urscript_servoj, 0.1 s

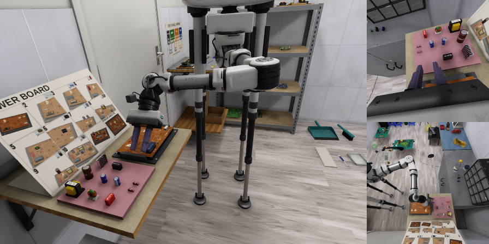R joints -21 92 95 117 137 84 -91, 745 -292 65, 71 -12 -69, -16 -99 0, 26. Torso joints 634. Base. Camera 1258 -48 437, -87 -16 -47, -15 99 -6
servoj([-0.3610, 1.5993, 1.6501, 2.0370, 2.3875, 1.4718, -1.5887])
rq_move(195)
set_torso([0.634])
set_base([0.000, 0.000, 0.0000])

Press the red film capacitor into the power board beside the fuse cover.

servoj([-0.3244, 1.6167, 1.6530, 1.8748, 2.3753, 1.3678, -1.5152])
rq_move(188)
set_torso([0.628])
